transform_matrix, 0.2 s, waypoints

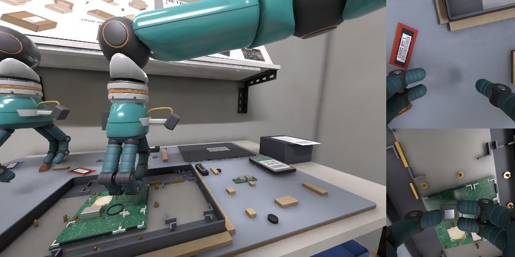R 407 105 842, -1 0 -100, -100 -3 1, 16, tips 0 -18 129, 12 15 131, -12 15 131. L 449 338 855, 0 -1 -100, -100 -1 0, 60, tips 0 40 138, 12 -38 139, -12 -38 139. Base. Head 0 8. Camera 189 0 976, 99 0 -14, 0 -100 0
right matrix: 0.026 -1.000 -0.007 0.407 -1.000 -0.026 0.000 0.105 -0.001 0.007 -1.000 0.842; gripper: 0.016; thumb: 0.000 -0.018 0.129; index: 0.012 0.015 0.131; middle: -0.012 0.015 0.131
left matrix: 0.005 -1.000 0.002 0.449 -1.000 -0.005 -0.006 0.338 0.006 -0.002 -1.000 0.855; gripper: 0.060; thumb: 0.000 0.040 0.138; index: 0.012 -0.038 0.139; middle: -0.012 -0.038 0.139
base: 0.000 0.000 0.000
head: -0.002 0.138

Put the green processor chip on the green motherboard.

right matrix: 0.236 -0.972 -0.002 0.399 -0.972 -0.236 0.004 0.150 -0.004 0.001 -1.000 0.836; gripper: 0.012; thumb: 0.000 -0.016 0.128; index: 0.012 0.014 0.130; middle: -0.012 0.012 0.129
left matrix: 0.006 -1.000 0.001 0.449 -1.000 -0.006 -0.006 0.339 0.006 -0.001 -1.000 0.854
